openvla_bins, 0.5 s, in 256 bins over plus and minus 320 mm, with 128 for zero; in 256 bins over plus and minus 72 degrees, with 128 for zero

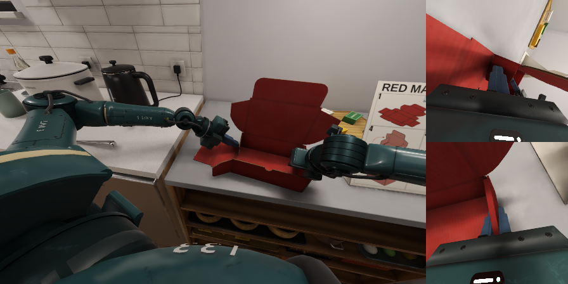R 287 79 464, 21 27 94, 93 23 -28, 9. L 82 6 531, 82 39 42, 56 -66 -50, 0. Base. Head 32 40. Camera 1263, 0 -77 -64

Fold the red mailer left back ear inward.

128 128 128 128 128 128 10 147 131 124 126 115 139 1 128 128 128 128 128
